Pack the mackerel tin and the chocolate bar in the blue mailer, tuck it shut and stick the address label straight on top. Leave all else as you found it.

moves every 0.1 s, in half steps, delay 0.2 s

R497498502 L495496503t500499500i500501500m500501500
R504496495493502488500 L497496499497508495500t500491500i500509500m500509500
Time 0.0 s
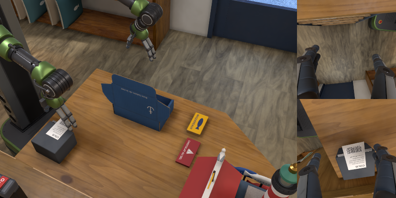C547 R410725442500600500580500439126t500425646i512574647m488574647e357638477 L488725540500600500421500561126t500575645i512426647m488426647e433631567

R514492485481506471500 L498496497495520487500t500488500i500512500m500512500
R514482488471508461500 L495496496494534481500t500489500i500511500m500511500
R504466500465510458500 L490490494493542476500t500489500i500511500m500511500
R494456513466508460500 L486486496495548475500t500489500i500511500m500511500
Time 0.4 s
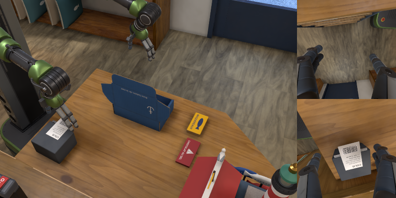C547 R413724439513599490577484438126t500425646i512574647m488574647e349647483 L488725539506600497428506569110t500564646i512437647m488437647e426639570

R489450513471504466500 L474482503499554478500t500489500i500511500m500511500
R490450506481496471500 L461480508504560482500t500494500i500504500m500504500
R492460502489492481500 L449478515508562486500t500499500i500501500m500501500
R491474500495492487500 L438478521511562491500t500495500i500504500m500504500
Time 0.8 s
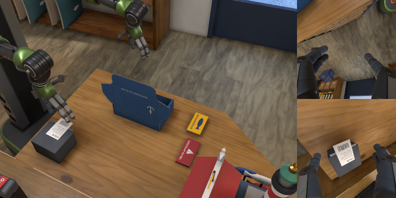C547 R412715441534590472568456442126t500425646i512574647m488574647e333658494 L484722539518598491456516588087t500553646i512448647m488448647e411651576

R494486501 L428476532513558495500t500482499i500514500m500514500
L420476536515556498500t500497500i500502500m500502500
L419476539515554498500t500503500
L424478536512554498500t500509500
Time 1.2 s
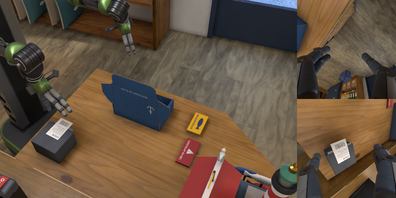C547 R411712440540587471568451445126t500425646i512574647m488574647e330659496 L473717544519598492493510599069t500542646i512456647m488456647e394660584

L434480530508556493500
L444482523504558491500
L449482520503560489500
L453482518501558490500
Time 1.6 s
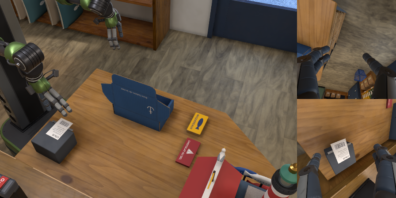C547 R411712441540587472568451445126t500425646i512574647m488574647e330659496 L461714549519598491524504597082t500550646i512451647m488451647e383664592

L461484515501548490500
L469488511501536493500
L482494505500520496500
hold
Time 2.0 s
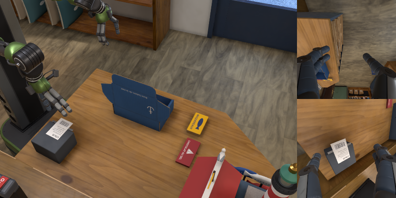C547 R411712441540587471568451445126t500425646i512574647m488574647e330659496 L453711552521597485557500582083t500551646i512451647m488451647e368665604

R498500501
L498498501500500500500
hold
hold
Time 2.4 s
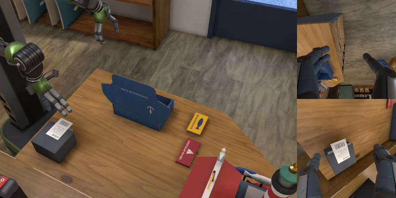C547 R411712441540587472568451445126t500425646i512574647m488574647e330659496 L452711552521597485560500580083t500551646i512451647m488451647e367665606

hold
R497498502
R497496502 L497498502
hold
hold
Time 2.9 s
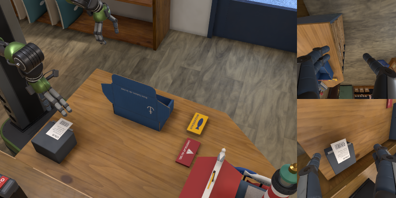C547 R411712441540587471568451445126t500425646i512574647m488574647e330659496 L452711553521597485560500580083t500551646i512451647m488451647e367665606

hold
hold
B501504497
B502508493
B502513489
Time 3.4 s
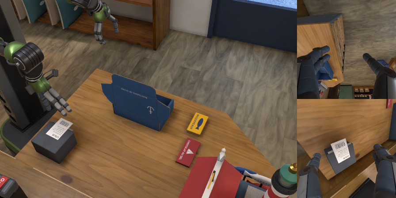C547 R411711441540587471568451445126t500425646i512574647m488574647e330659497 L452710552521597485560500580083t500551646i512451647m488451647e367665606

B503517486
B504522483
B505526479
B506530476
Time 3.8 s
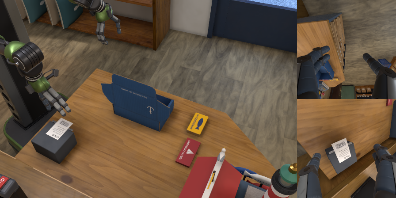C547 R411711442538587470565451442126t500425646i512574647m488574647e332659501 L457710552520597484564500577083t500551646i512451647m488451647e374665609

B507533472
B508537469
B508541466
B509545463
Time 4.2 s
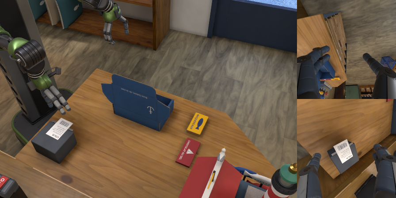C547 R411711444536587467560451437126t500425646i512574647m488574647e338659510 L466710550519597482570500572083t500551646i512451647m488451647e388665614

B510548461
B511551458
B512554455
R501500502 B513556453
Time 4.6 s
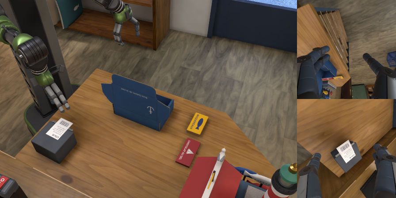C547 R411711448532587463552451430126t500425646i512574647m488574647e347659522 L479710547517597480578500563083t500551646i512451647m488451647e410665619

B513559451
B513561449
B514563448
B515565447
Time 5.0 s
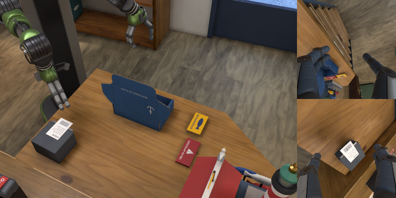C547 R413712452526587459542451424126t500425646i512574647m488574647e356659532 L492710540514597478585500552083t500551646i512451647m488451647e429665621

B515567445
B515568443
B516568443
B516569443
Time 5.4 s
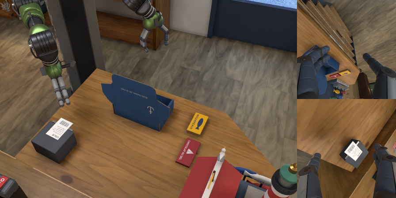C547 R415711457518587455527451417126t500425646i512574647m488574647e377659547 L510710529509597476594500535083t500551646i512451647m488451647e467665620

B516570442
B516570442
B516569442
B516569443
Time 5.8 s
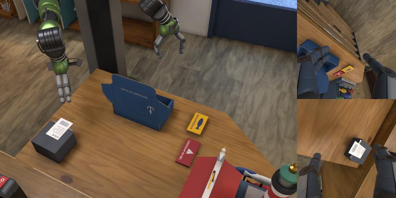C547 R419711461510587452512451414126t500425646i512574647m488574647e397659557 L525710515505597474598500518083t500551646i512451647m488451647e499665612

B516568444
B515567444
B515566445
B515565446
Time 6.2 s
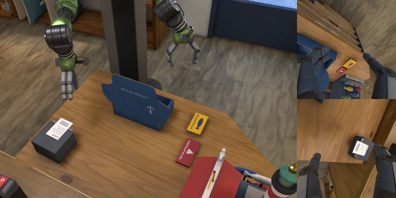C547 R423711465501587451497451413126t500425646i512574647m488574647e418659563 L537711499500597474600500500083t500551646i512451647m488451647e528665599

B514563448
B513560450
B513558452
B512556454
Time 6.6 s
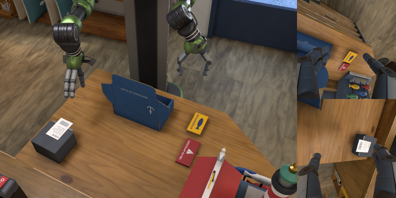C547 R426711467494587452484451414126t500425646i512574647m488574647e433659564 L544711485496597474599500486083t500551646i512451647m488451647e546665587

B511553456
B511549459
B510546462
B509544464
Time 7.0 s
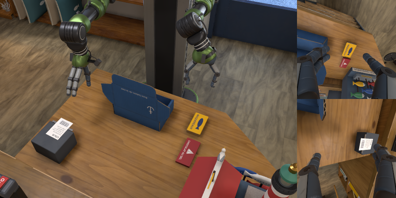C547 R430711469487587453471451418126t500425646i512574647m488574647e455659564 L550711468492597475596500471083t500551646i512451647m488451647e570665567

B508540467
B507536470
B506532473
B506528477
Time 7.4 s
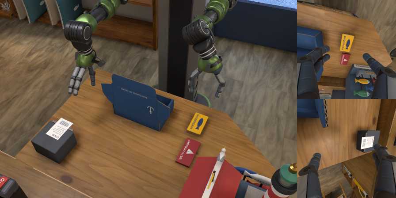C547 R433711469482587455463451421126t500425646i512574647m488574647e467659562 L552711457490597476592500461083t500551646i512451647m488451647e583665553

B505524481
B504520484
B503515487
B502511490
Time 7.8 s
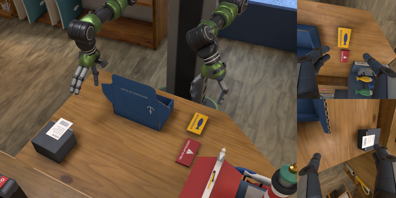C547 R435711470479587456458451423126t500425646i512574647m488574647e475659560 L553711450489597477589500455083t500551646i512451647m488451647e589665543

B501507494
hold
hold
hold
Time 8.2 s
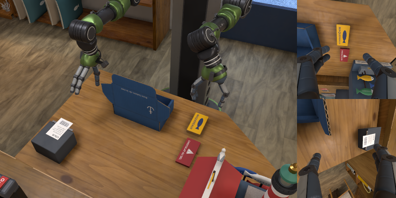C547 R436711470478587456457451424126t500425646i512574647m488574647e477659559 L553711447488597477589500454083t500551646i512451647m488451647e591665541

hold
hold
L503500501
hold
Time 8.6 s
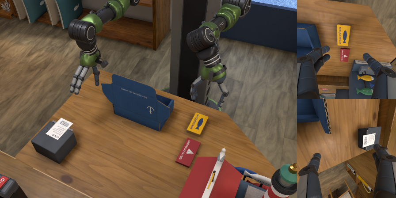C547 R435712470478587456457451424126t500425646i512574647m488574647e477659559 L552710448488597477589500454083t500551646i512451647m488451647e591665541

hold
hold
hold
R501504502 L501504502
R501518502e499518498 L501518502e499518498
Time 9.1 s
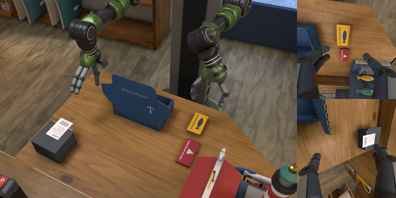C547 R435711470478587456457451424126t500425646i512574647m488574647e477659559 L553711448488597477589500454083t500551646i512451647m488451647e591665541

R501532502e499536498 L501534502e499536498
R501540502e499546498 L501540502e499546498
R500532500e499536498 L501532502e499538498
hold
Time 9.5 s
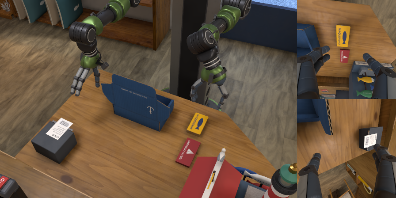C547 R436716470478587456457451424126t500425646i512574647m488574647e477664559 L553715448488597477589500454083t500551646i512451647m488451647e591670541

R501504502
hold
hold
hold
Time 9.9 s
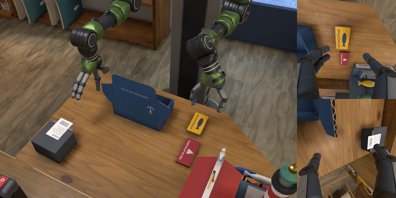C547 R435719470478587456457451424126t500425646i512574647m488574647e477667559 L553718448488597477589500454083t500551646i512451647m488451647e591673541

hold
L493512499t500495500i500504500m500504500
L487526498
L481540495i500504500m500504500
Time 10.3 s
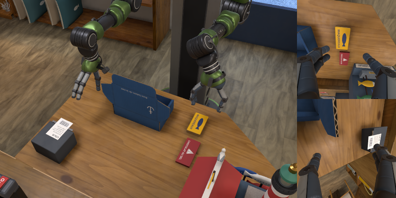C547 R435719470478587456457451424126t500425646i512574647m488574647e477667559 L552719448488597477589500454082t500550646i512451647m488451647e591673541

L478544494t500497500
L479542496t500487499i500510499m500510499
L485534497t500496500i500503500m500503500
L493520499t500502500i500500499m500500499
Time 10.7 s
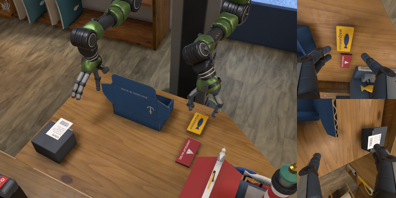C547 R435719470478587456457451424126t500425646i512574647m488574647e477667559 L549726446488597477589500454070t500543646i512456647m488456647e590673538

Li500496500m500496500
hold
hold
hold
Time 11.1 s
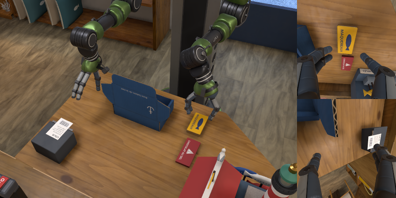C547 R435719470478587456457451424126t500425646i512574647m488574647e477667559 L547729446488597477589500454071t500544646i512457646m488457646e589673537

L499518503
L498540501
L498558504
L498562501t500496500i500504500m500504500
L499556503t500495500i500505500m500505500
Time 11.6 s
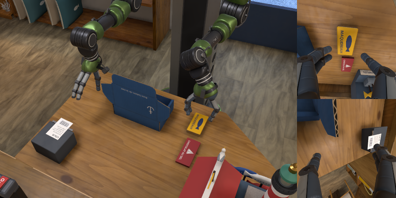C547 R435719470478587456457451424126t500425646i512574647m488574647e477667559 L547734446488597477589500454072t500545646i512456646m488456646e589673537

L501546502i500505500m500505500
L502528503t500495500i500505500m500505500
Lt500495500i500505500m500505500
Lt500495500i500505500m500505500
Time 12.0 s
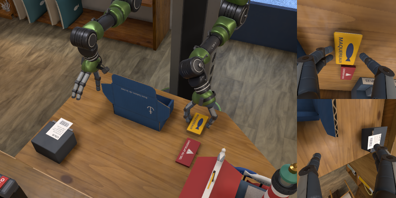C547 R435719470478587456457451424126t500425646i512574647m488574647e477667559 L547744446488597477589500454064t500541646i512460646m488460646e588673536

Lt500495500i500505500m500505500
Lt500499500i500505500m500505500
Lt500497500i500502500m500502500
Lt500491498i500505499m500505499
Lt500485497i500508499m500508499
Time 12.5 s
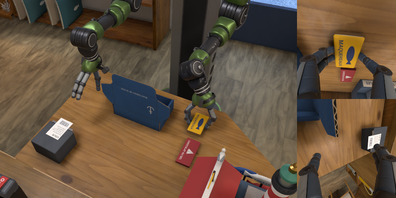C547 R435719470478587456457451424126t500425646i512574647m488574647e477667559 L547744446488597477589500454055t500537646i512465647m488465647e588673536

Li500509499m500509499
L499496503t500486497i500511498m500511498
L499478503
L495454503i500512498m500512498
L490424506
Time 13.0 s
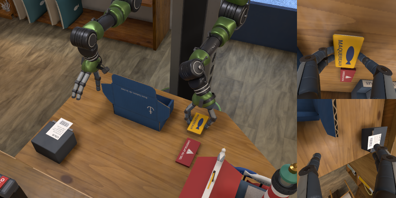C547 R435719470478587456457451424126t500425646i512574647m488574647e477667559 L547744447488597477589500454053t500535645i512465647m488465647e588673536

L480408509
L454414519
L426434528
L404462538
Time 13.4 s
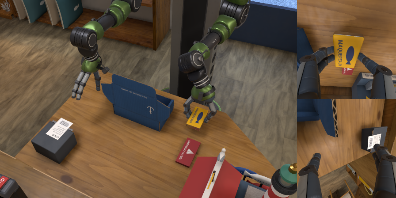C547 R435719470478587456457451424126t500425646i512574647m488574647e477667559 L544731448488597477589500454053t500535645i512465647m488465647e588673537

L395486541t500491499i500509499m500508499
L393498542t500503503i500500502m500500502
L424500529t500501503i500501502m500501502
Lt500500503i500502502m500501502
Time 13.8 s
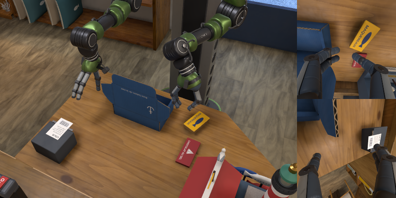C547 R435719470478587456457451424126t500425646i512574647m488574647e477667559 L527725454488596476589499454025t500520642i512478645m488478645e582672532

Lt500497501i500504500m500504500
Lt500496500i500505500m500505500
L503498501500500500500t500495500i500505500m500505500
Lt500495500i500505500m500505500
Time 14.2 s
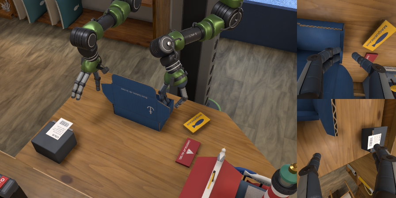C547 R435719470478587456457451424126t500425646i512574647m488574647e477667559 L520725457488597477589499454025t500521646i512479647m488479647e580672530

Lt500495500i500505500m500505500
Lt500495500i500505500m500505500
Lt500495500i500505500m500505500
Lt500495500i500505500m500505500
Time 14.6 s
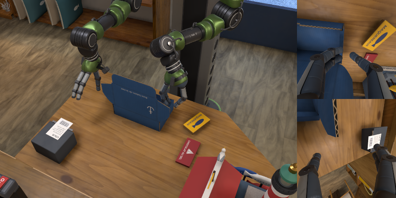C547 R435719470478587456457451424126t500425646i512574647m488574647e477667559 L520724457489597477589499454014t500515646i512485647m488484647e580672530

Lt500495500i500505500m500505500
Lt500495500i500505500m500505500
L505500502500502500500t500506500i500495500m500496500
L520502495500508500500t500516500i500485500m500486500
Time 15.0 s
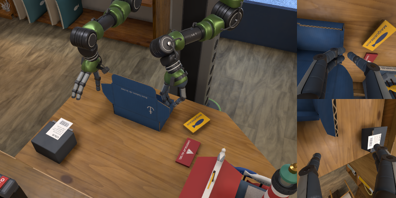C547 R435719470478587456457451424126t500425646i512574647m488574647e477667559 L520724457489597477589499454002t500509646i512490647m488490647e580672530

L543506487500518500500t500524500i500477500m500477500
L571510478500528500500t500528500i500474500m500473500
L591512474501536502500t500523500i500476500m500476500
L599512472498540501500
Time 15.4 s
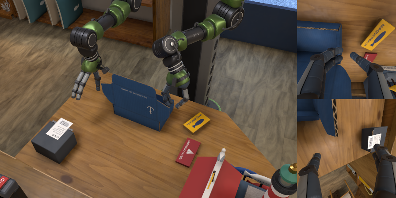C547 R435719470478587456457451424126t500425646i512574647m488574647e477667559 L523725456488597478586499449025t500522646i512480647m488480647e582672532

L594512472498538501500
L577510477498532501500
L555506483498522501500
L530502492497512499500
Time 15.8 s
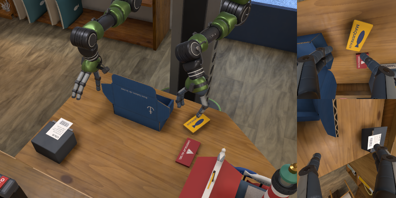C547 R436719470478587456457451424126t500425646i512574647m488574647e477667559 L541728450481597482570501429070t500544646i512457647m488457647e592673542

hold
hold
L501500502500500500500
hold
